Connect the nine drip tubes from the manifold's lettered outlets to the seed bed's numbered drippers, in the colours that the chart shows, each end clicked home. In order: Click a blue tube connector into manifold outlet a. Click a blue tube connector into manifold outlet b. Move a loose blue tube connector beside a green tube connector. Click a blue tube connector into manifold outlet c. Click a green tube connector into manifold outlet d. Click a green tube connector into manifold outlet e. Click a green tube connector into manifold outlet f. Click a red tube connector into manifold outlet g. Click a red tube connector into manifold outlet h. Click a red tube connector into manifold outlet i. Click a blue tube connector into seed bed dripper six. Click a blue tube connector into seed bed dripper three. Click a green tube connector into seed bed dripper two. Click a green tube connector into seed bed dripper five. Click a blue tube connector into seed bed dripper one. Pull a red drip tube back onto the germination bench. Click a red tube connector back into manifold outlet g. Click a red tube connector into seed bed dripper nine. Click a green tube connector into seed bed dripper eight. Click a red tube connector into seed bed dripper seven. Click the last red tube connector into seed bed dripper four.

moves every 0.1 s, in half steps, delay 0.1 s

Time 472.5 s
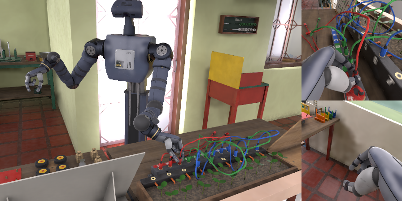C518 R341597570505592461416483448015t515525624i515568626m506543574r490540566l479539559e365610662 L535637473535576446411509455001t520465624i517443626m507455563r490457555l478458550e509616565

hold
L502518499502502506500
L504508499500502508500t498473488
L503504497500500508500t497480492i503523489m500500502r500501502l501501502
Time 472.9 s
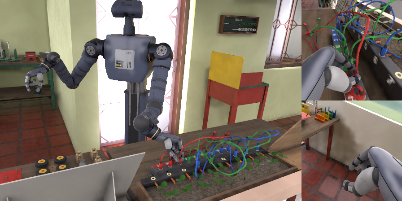C518 R341597570505592461416483448015t515525624i515568626m506543574r490540566l479539559e365610662 L535637473534577445411508455001t520464624i517443626m507455563r490457555l478458550e509616566

L504500499500500506500t497492498i501509496m499501507r500502506l502503504
L502500499499500504500t496508500i498491499r500502509l501501505
Lt495510500i498489499m500501508l501502507
Lt495510500i498488499r500501505l500501505
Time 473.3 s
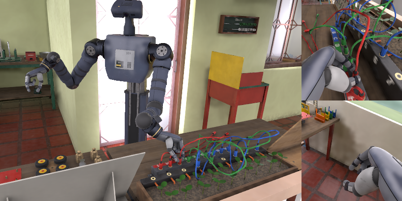C518 R341597570505592461416483448015t515525624i515568626m506543574r490540566l479539559e365610662 L535637473530578445411503455003t519466624i517441625m506456569r490459561l479460554e509617566

L499502498t496509500i499494500r500500502
Lt497507500i500499500m500500502r500500501
hold
Li500502500
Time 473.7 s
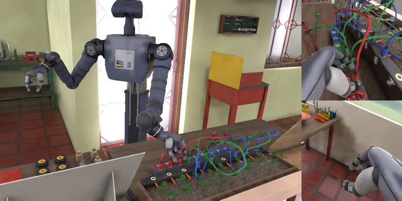C518 R341597570505592461416483448015t515525624i515568626m506543574r490540566l479539559e365610662 L535637473530578445411503455016t515475624i515431625m507457574r490460566l479461559e509617566

Lt498503501
hold
Lt499501501
L499500498
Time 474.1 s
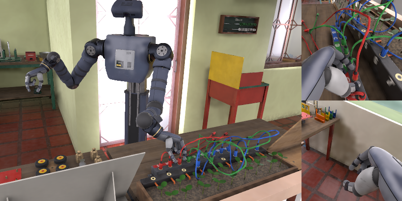C518 R341597570505592461416483448015t515525624i515568626m506543574r490540566l479539559e365610662 L535637473530578445411503455018t514477624i515432625m507457575r490460566l479461559e509617566

L497486503t499500500
L496470509t499500500
L495448520506502500500
L498428532515502502500t499500500e506496492
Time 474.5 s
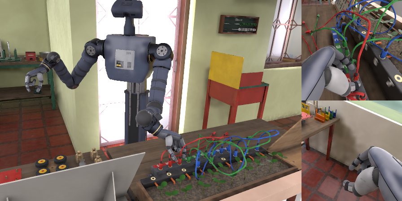C518 R341597569505592461416483448015t515525624i515568626m506543574r490540566l479539559e365610662 L535634474530578445411503455016t514476625i515432625m507457575r490460566l479461559e509617566

L508416545522504505500
L522418558527506507500t501499500
L532428568529506509500e493498496
L543440576529506507500e462498504
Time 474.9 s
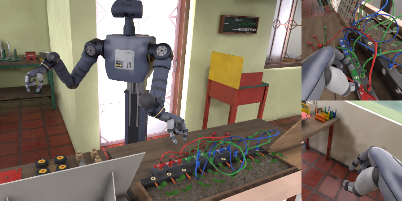C518 R341597570505592461416483448015t515525624i515568626m506543574r490540566l479539559e365610662 L536617484525586456409506459016t514476625i515432625m507457575r490460566l479461559e511616565

L553456581529504507500t501499500e456498507
L559470584529504507500e471498508
L565486582531506506500e487502507
L571498581531506506500e502504508
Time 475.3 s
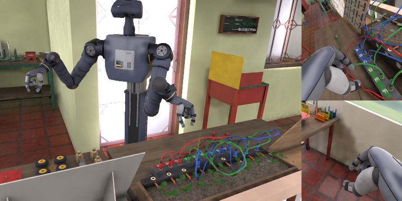C518 R341597570505592461416483448015t515525624i515568626m506543574r490540566l479539559e365610662 L547607503518595475407508465015t515475625i515432625m507457575r490460566l479461559e504616566

L575508579531504506500e517508510
L574516578529504507500e529512515
L575526571529506507500e534516518
L576534567528506505500e525514518
